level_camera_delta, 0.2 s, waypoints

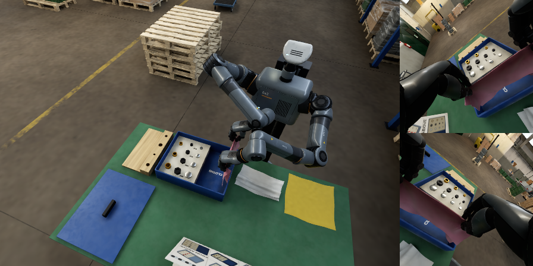R 219 891 731, -1 100 0, -93 -1 35, 1, tips 17 41 122, 25 62 123, 6 54 125, -13 54 121. L 157 889 564, 0 100 0, 94 0 -35, 0, tips 18 -43 124, 25 -59 123, 6 -51 126, -13 -50 121. Base. Camera 1985, 2 76 65, 100 -3 0

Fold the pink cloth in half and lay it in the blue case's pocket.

R500500500500500500499t500505498i500499500m500497498r500500500 L500500500t500489496i500501499m500506498r500500500 B500500500
